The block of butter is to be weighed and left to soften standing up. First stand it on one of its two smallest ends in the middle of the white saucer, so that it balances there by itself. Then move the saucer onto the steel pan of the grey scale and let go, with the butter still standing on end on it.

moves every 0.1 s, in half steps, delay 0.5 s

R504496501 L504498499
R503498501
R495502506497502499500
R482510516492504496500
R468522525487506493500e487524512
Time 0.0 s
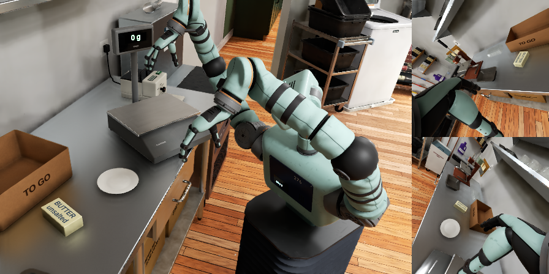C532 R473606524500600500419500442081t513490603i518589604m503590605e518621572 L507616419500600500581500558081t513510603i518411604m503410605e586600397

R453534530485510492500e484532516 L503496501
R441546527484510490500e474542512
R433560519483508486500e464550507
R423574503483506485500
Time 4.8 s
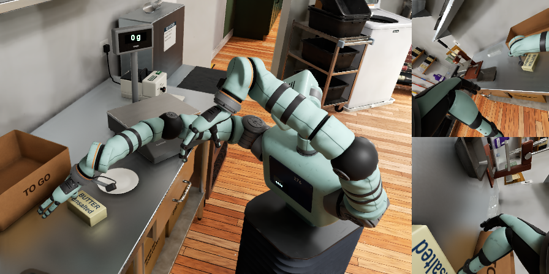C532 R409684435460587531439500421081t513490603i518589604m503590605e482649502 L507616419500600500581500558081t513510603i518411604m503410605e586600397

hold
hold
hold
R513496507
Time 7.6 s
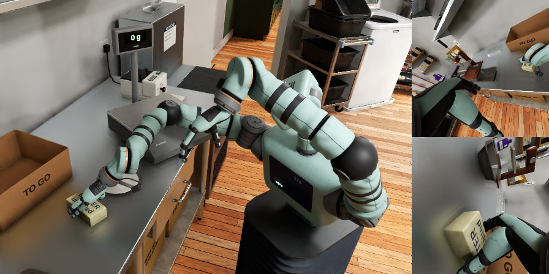C532 R424694447460587530439500420081t513491604i518588605m503588605e479648523 L506616419500600500581500558081t513510603i518411604m503410605e586600397

Rt500506500i500495500m500495500
Rt500506500i500495500m500495500
Rt500506500i500495500m500495500
Rt500501500i500499500m500495500
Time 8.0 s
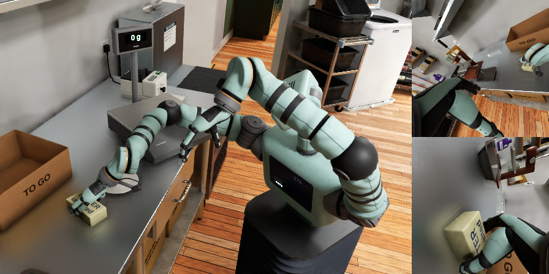C532 R424694447460587530439500420068t513499604i518580605m503581605e479648523 L507616419500600500581500558081t513510603i518411604m503410605e586600397

Rt500502500i500499500m500499500
Rt500507500i500496500m500499500
Rt500513500i500493500m500498500
Rt500514499i500492500m500497499
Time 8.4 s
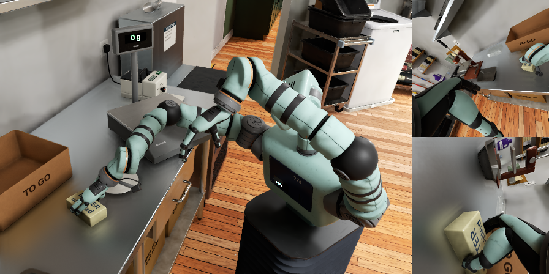C532 R424694447460587530439500420058t513505604i518575605m504576605e479648523 L507616419500600500581500558081t513510603i518411604m503410605e586600397

Rt500514499i500491500m500495499
Ri500490500m500494499
hold
Rt501512499m500495500
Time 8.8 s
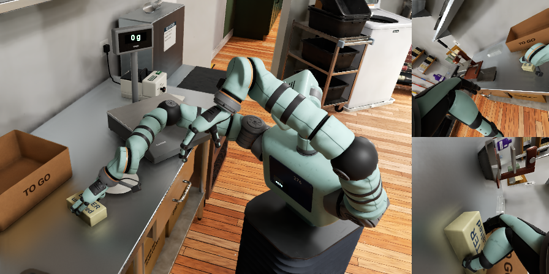C532 R424694447460587530439500420056t513506604i518574605m504575605e479648523 L507616419500600500581500558081t513510603i518411604m503410605e586600397

hold
hold
hold
R504496499
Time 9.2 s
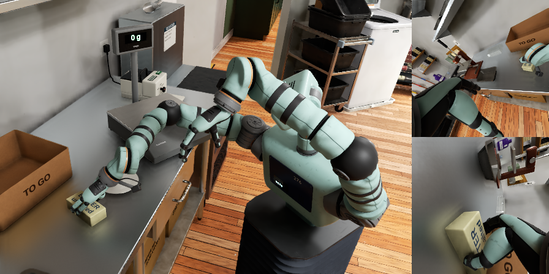C532 R424694447460587530439500420052t513508604i518573605m504573605e479648523 L506616419500600500581500558081t513510603i518411604m503410605e586600397

hold
R502496499
R502496499
hold
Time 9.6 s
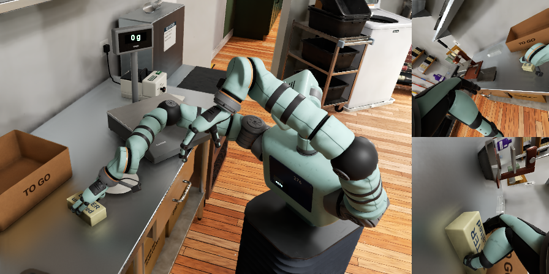C532 R424694447460587530439500420052t513508604i518572605m504573605e479648523 L507616419500600500581500558081t513510603i518411604m503410605e586600397

R504492499
R504486499
R504476501502498499500
R505466503504496499500e505480494
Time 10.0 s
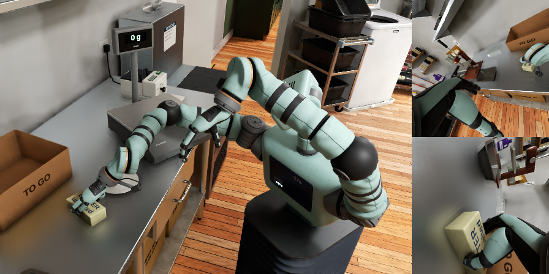C532 R424694447460587530439500420052t513508604i518572605m504573605e479648522 L507616419500600500581500558081t513510603i518411604m503410605e586600397

R508462504508492498500e504480492
R508462506513488496500
R507472508519482494500
R507480508523478493500
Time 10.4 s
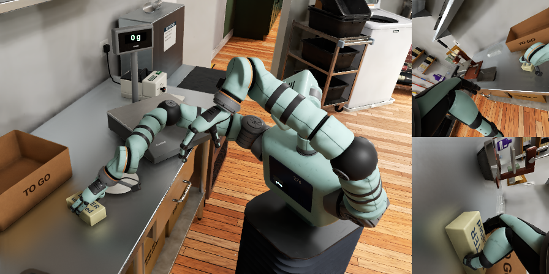C532 R424692447460587531440500420052t513508604i518572605m504573605e479648522 L506616419500600500581500558081t513510603i518411604m503410605e586600397

R509486510524476490500
R511488509524476490500
R509488510527476492500
R510488512527476492500
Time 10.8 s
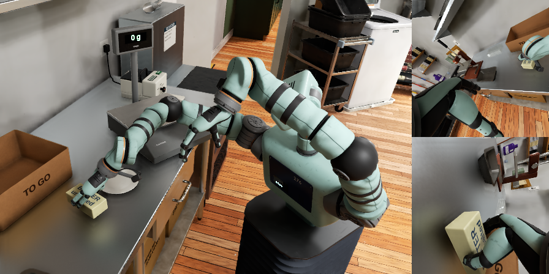C532 R425686448460585534446509416052t514508604i518572605m504573605e480644522 L507616419500600500581500558081t513510603i518411604m503410605e586600397

R510488512526476490500
R509488510524476490500
R509488510525476492500
R509488510527476492500
